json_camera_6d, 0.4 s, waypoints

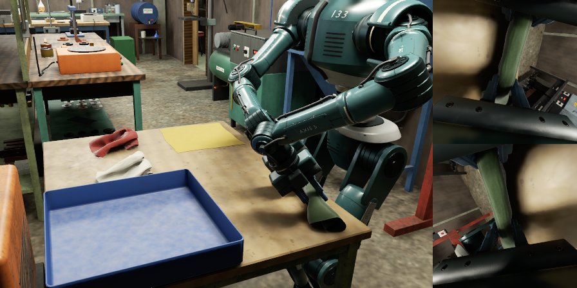R 240 95 1059, 63 70 33, -77 61 18, 28. L 243 136 952, 62 71 32, 78 -59 -19, 27. Base. Camera 518, 2 -93 -37
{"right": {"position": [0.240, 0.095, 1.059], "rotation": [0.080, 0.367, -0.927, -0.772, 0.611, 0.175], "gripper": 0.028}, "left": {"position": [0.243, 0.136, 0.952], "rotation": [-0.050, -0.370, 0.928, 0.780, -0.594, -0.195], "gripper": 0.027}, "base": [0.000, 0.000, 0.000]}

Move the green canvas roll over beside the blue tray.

{"right": {"position": [0.231, 0.095, 1.056], "rotation": [0.088, 0.362, -0.928, -0.769, 0.617, 0.168], "gripper": 0.022}, "left": {"position": [0.233, 0.137, 0.950], "rotation": [-0.052, -0.367, 0.929, 0.784, -0.592, -0.190], "gripper": 0.023}, "base": [0.000, 0.000, 0.000]}
